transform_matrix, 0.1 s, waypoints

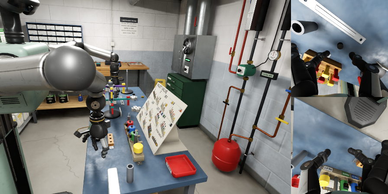R 369 -205 77, 1 -1 -100, -49 87 -1, 46, tips 0 -33 145, 23 102 129, 0 30 146, -23 101 131. L 503 534 79, -1 -1 -100, 45 -89 0, 51, tips 0 35 145, 23 -103 129, 0 -34 147, -23 -100 131. Base. Camera 387 -840 564, 26 90 -35, 96 -26 5
right matrix: -0.869 -0.494 0.011 0.369 -0.494 0.869 -0.010 -0.205 -0.005 -0.014 -1.000 0.077; gripper: 0.046; thumb: 0.000 -0.033 0.145; index: 0.023 0.102 0.129; middle: 0.000 0.030 0.146; ring: -0.023 0.101 0.131
left matrix: 0.893 0.451 -0.005 0.503 0.451 -0.893 -0.006 0.534 -0.008 0.003 -1.000 0.079; gripper: 0.051; thumb: 0.000 0.035 0.145; index: 0.023 -0.103 0.129; middle: 0.000 -0.034 0.147; ring: -0.023 -0.100 0.131
base: 0.000 0.000 0.000

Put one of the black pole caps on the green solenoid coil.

right matrix: -0.864 -0.503 0.010 0.362 -0.503 0.864 -0.004 -0.113 -0.007 -0.008 -1.000 0.069; gripper: 0.047; thumb: 0.000 -0.034 0.145; middle: 0.000 0.031 0.146; ring: -0.023 0.103 0.128
left matrix: 0.893 0.451 -0.005 0.503 0.451 -0.893 -0.007 0.533 -0.007 0.004 -1.000 0.080; index: 0.023 -0.103 0.128; middle: 0.000 -0.033 0.147; ring: -0.023 -0.102 0.129
